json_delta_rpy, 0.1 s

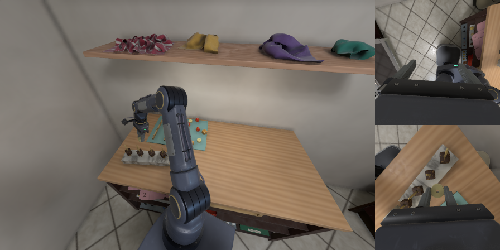R 504 -416 966, 10 24 -97, 92 -38 0, 32. L 371 246 1285, 0 0 -100, 0 -100 0, 110. Base. Head -64 43. Camera 9 -75 1577, 32 -65 -69, -90 -44 0

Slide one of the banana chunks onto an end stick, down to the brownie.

{"right": {"position": {"x": 14.7, "y": 17.3, "z": 7.6}, "rotation": {"roll": 0.2, "pitch": -0.3, "yaw": 0.5}, "grip": 0.28}}
